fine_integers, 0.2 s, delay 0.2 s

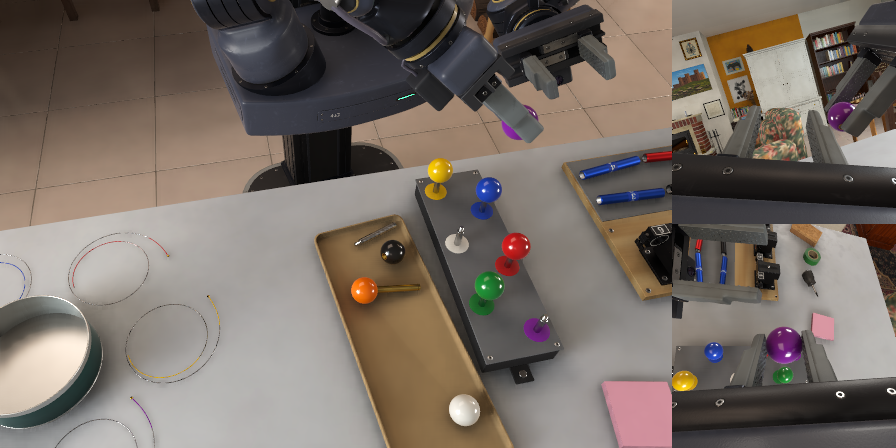R 551 -31 285, 39 64 -66, 91 -18 37, 34. L 533 46 303, 88 -36 31, -24 -90 -36, 45. Camera 870 -350 664, -56 22 -80, 37 93 0
55140,-3138,28514,-19432,-18637,-11710,3375,53307,4571,30261,-17159,6923,-25363,4456

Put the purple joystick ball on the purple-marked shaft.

54966,-2819,26562,-17010,-20702,-11471,0,53884,4071,29529,-18995,9276,-24010,4456
